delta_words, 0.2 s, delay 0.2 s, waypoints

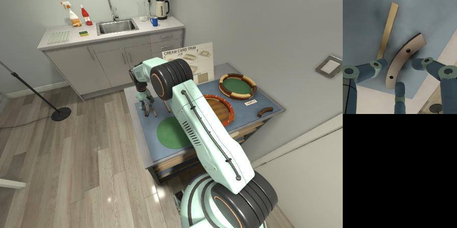R -175 644 558, 0 100 -1, -98 0 -22, 45, tips 0 -31 146, 27 15 146, -26 15 147. Base. Head -22 53. Camera 696, 0 80 60, 100 0 0

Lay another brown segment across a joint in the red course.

R right 0 cw 1 close 1t500500500i500501500m500500500 B500500500 E502500
